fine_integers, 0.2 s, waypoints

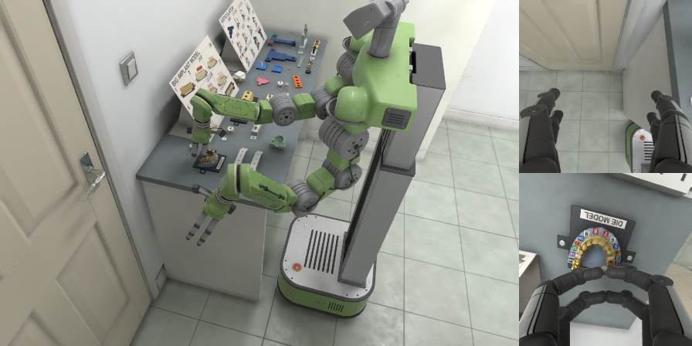R 600 112 54, 13 3 -99, -26 97 -1, 2, tips 18 -10 131, 18 9 131, -18 6 130, -18 -6 130. L 443 460 126, 46 0 -89, 0 -100 0, 126, tips 18 74 147, 18 -74 147, -18 -74 147, -18 74 147. Base. Camera 116 1126 1085, 16 -68 -71, -96 -26 3
60004,11222,5381,-3913,29853,179,247,1821,-992,13107,1842,855,13108,-1842,566,12966,-1842,-608,12961,44294,45987,12642,30501,-29,7442,12610,1842,7401,14657,1842,-7408,14653,-1842,-7408,14653,-1842,7409,14653,0,0,0

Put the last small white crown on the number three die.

59626,11793,5071,-3596,29841,231,0,1825,-405,12754,1842,-112,12562,-1842,-60,12585,-1842,11,12628,44280,45983,12649,30505,-31,7444,12610,1842,7402,14656,1842,-7410,14652,-1842,-7410,14652,-1842,7410,14652,4,-11,1
